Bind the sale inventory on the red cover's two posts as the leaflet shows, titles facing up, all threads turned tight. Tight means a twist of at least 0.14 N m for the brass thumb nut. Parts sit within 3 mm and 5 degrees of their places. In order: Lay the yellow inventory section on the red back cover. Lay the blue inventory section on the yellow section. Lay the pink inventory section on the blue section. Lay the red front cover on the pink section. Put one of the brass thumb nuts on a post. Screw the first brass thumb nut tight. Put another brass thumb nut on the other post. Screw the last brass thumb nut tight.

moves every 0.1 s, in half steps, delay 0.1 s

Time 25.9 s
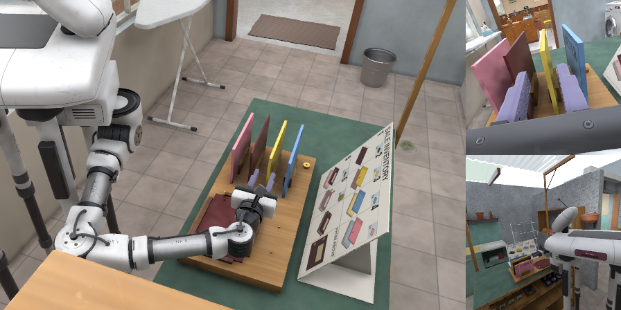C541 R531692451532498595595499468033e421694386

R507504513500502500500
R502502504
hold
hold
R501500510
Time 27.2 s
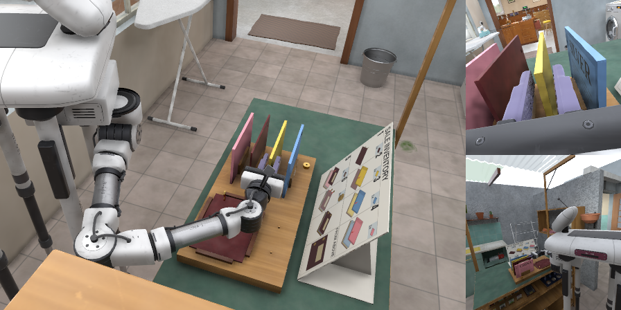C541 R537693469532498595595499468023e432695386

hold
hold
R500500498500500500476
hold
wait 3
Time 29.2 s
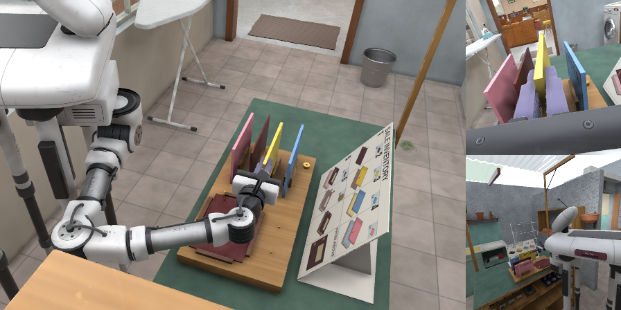C541 R530679446532498595595500467008e422688385

R462498385502500502500e466500503
R465500393505500508500e472494503
R471504415508500523500
R478506440512500537500
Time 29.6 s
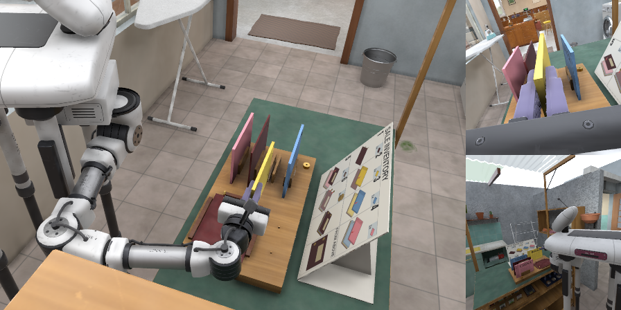C541 R522678423533498594594504467008e414687386

R484512461515502551500
R489516471518504558500
R490524477518502560500e490452503
R488528479518502560500e492456503
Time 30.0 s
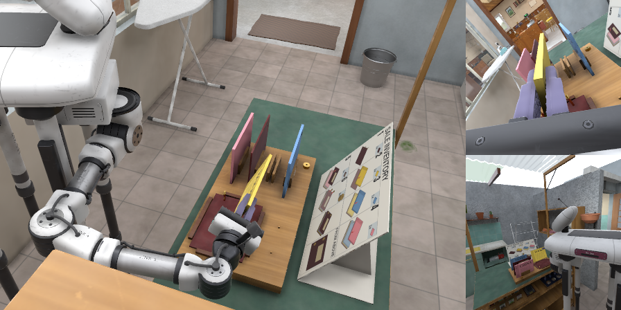C541 R518681415534499594585542469008e411681386

R490534481517502563500e498464502
R490540483519502562500e502470502
R491544487519502562500e508470501
R491548489519504562500e510474501
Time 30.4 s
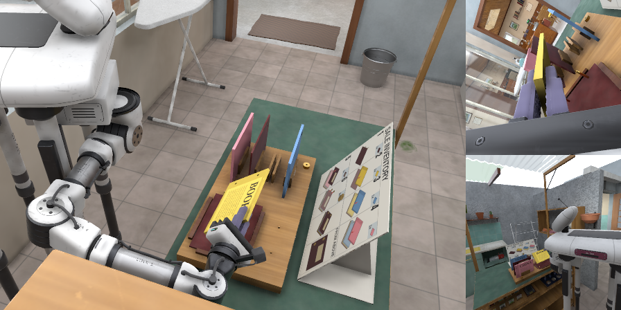C541 R516689412535502594557579477008e411672386

R493552493517502563500e514478501
R494554497516502561500e516478500
R496552500516502555500e518482500
R496544500513502545500
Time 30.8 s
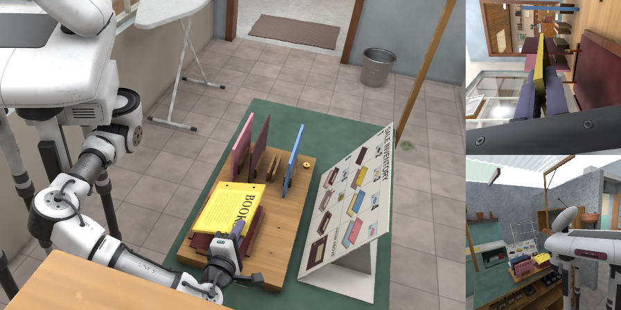C541 R514700410535506593517598487008e413667387

R496530500509502529500
R498518502506500516500
hold
hold
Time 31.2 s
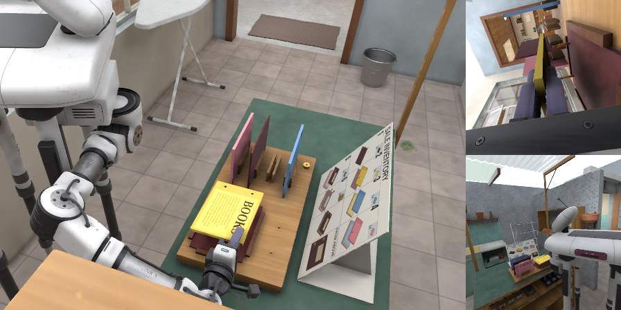C541 R514706411535507594498600493008e416666386

hold
R500502498500500502500
R500506498
R502512500
R502516500
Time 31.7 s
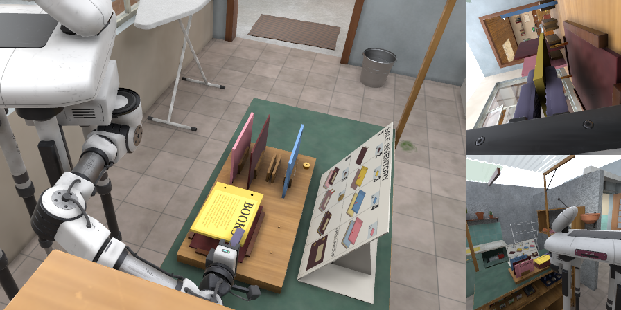C541 R514707410534508594498600493008e416666386

R500518500502500500500
R500518500
R500516500502500500500
R500510500
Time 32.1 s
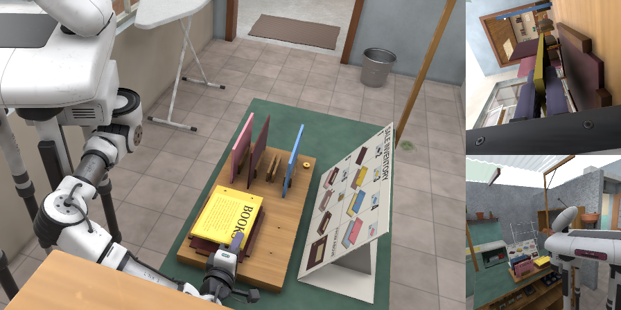C541 R514711410534507594498600493008e417669386

hold
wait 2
R500500500500500502500
R500502500498500502500
R500504502494500503500
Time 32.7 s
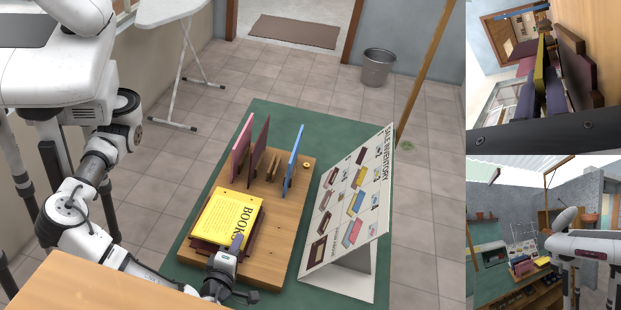C541 R514712410534507594498600493008e417670386

R500506502492500503500
R500506502492500503500
R500508500492500501518
R500506500492500501500
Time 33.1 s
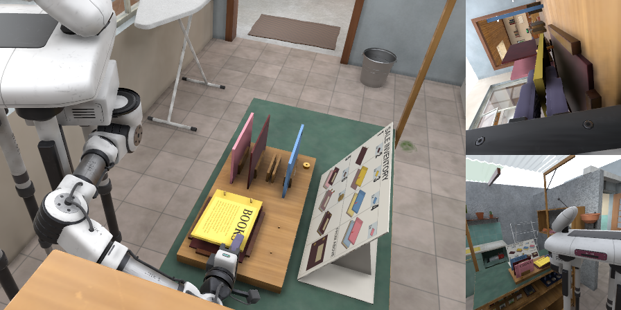C541 R514713411534513593496599488008e417668386

R500504502494500503500
hold
R500502500
R500500496
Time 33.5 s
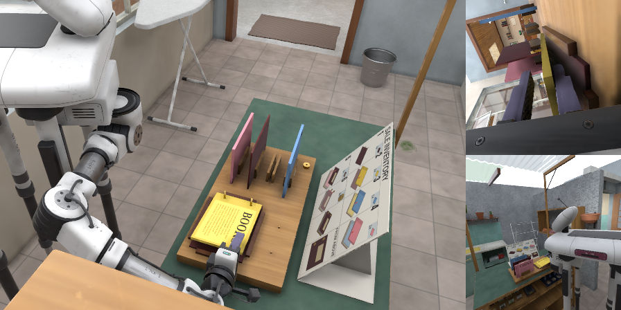C541 R514714411534517592495599484026e417666386

R499500492
R494498479e504498500
R488500465e506498499
R485500455
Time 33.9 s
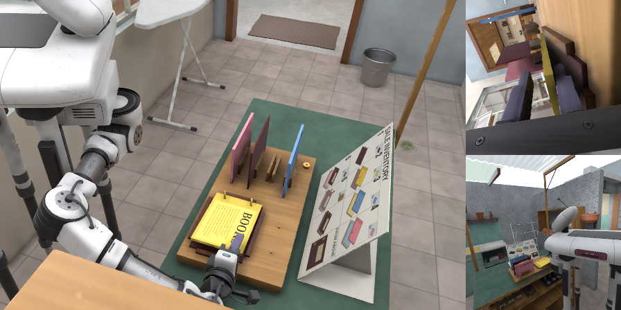C541 R514714409534517593495599484026e418666386

R485500453
R486498459
R491498471
R494500484
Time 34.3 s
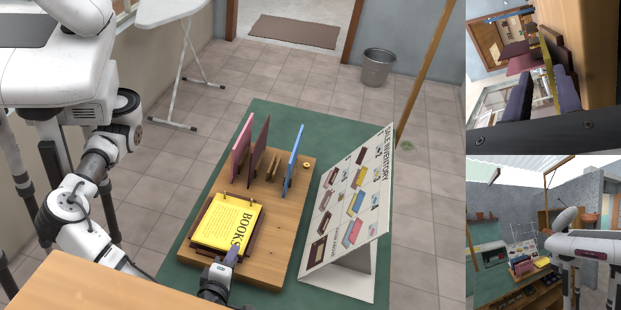C541 R511714400534517593495599484026e418667386

hold
hold
hold
R502484502497498490508
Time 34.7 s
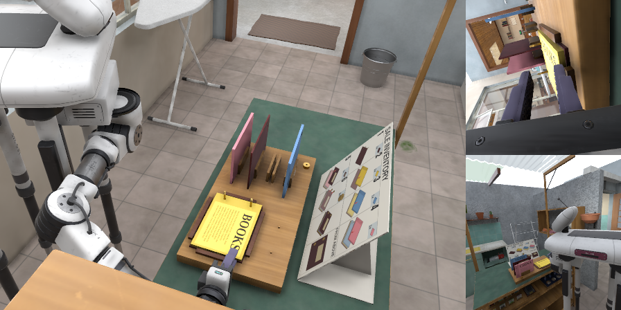C541 R510714398534517593495599484026e418668386

R505466508496498476500
R512446521492498459500
R524434536488496445500e480500502
R537432550485496433500e484506502
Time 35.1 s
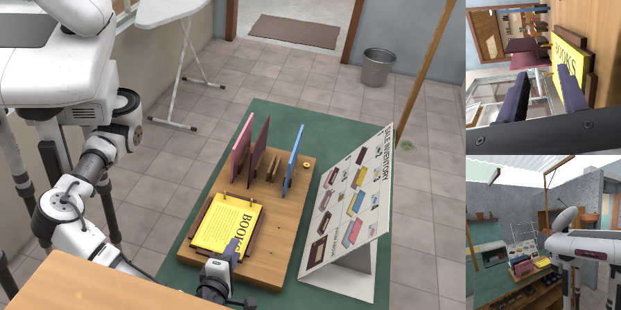C541 R512706401536514592516597479034e416668386

R549438563483494429500
R554450571482494427500
R558462576484494427500
R563478580484494427500e535558492
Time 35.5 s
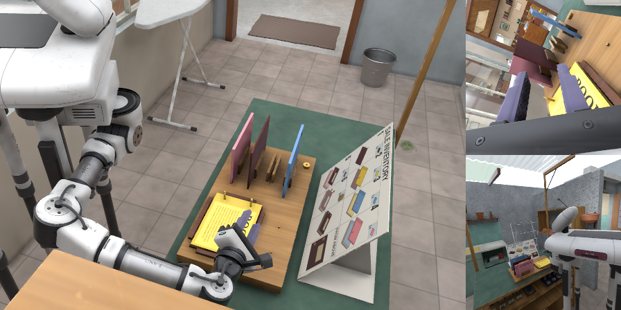C541 R522694414537508593561573470034e415672386

R567490584485494429500e546560495
R567496588485496431500e556566498
R564502590485496433500e559566502
R556500591486496443500
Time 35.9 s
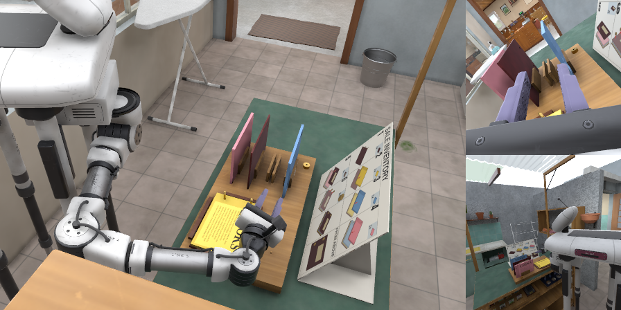C541 R536692432535500594589530467034e424685385

R545502588489496455500
R529502571493498471500
R517502549496500484500
R506502523499500494500
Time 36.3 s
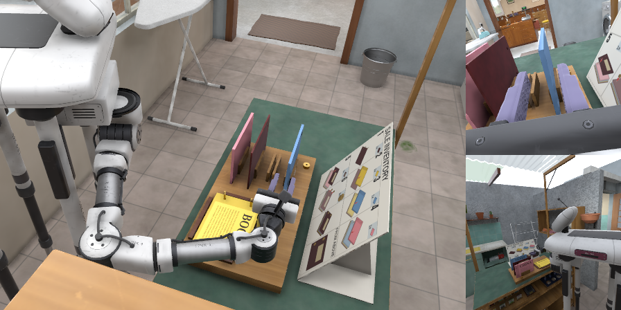C541 R545692448532498595595501468034e435694386

hold
hold
hold
R503500508
R508500519500500500490
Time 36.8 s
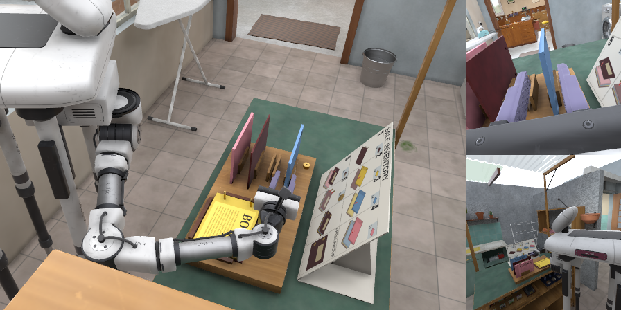C541 R545692450532497595595499468034e436696386

R514500539e520496502
R517500550e522492502
R520502558e526496503
R518502556e529500505
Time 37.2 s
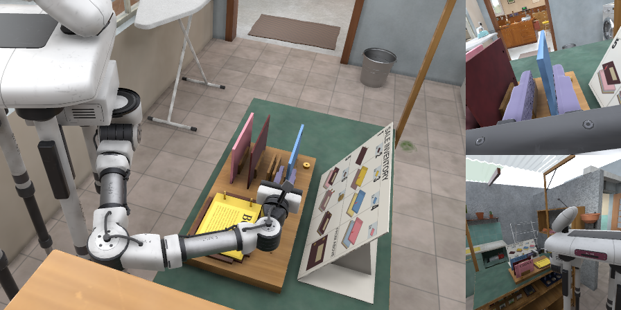C541 R548692457532497595595499468024e439695387

R515500545e521502504
R509500529e514500503
R503500514e506500501
Re500500500
